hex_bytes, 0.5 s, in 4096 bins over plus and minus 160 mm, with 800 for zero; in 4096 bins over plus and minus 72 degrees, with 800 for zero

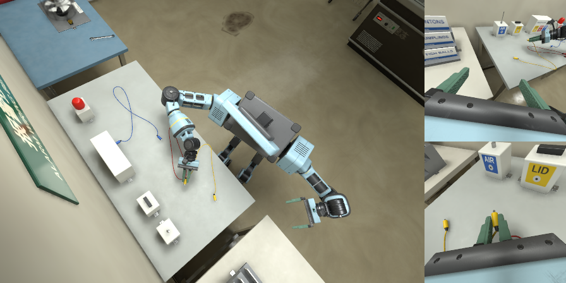R 24 1281 355, -11 62 -78, -99 -1 13, 14. L 548 1131 159, -84 53 -11, -13 0 99, 110. Base. Camera 2186, 12 90 42, 99 -13 0

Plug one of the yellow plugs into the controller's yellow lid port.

698D856106AD7FD918FFF800800800800800800000800800800
